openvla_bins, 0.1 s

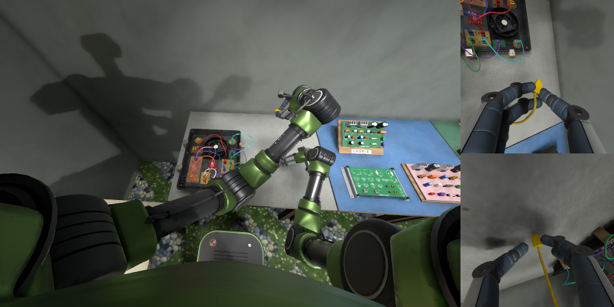R 296 36 883, -59 22 78, -68 37 -62, 27, tips 0 -23 146, 12 14 146, -12 30 147. L 213 -178 670, -25 8 97, 26 -95 14, 0, tips 0 10 147, 12 -11 144, -12 1 139. Base. Camera 802, 0 -52 -85

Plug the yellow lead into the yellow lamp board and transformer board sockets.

128 128 128 128 128 128 0 128 130 127 128 127 127 128 126 127 128 128 128 128 128 128 0 128 128 128 128 128 128 128 128 128 128 128 128
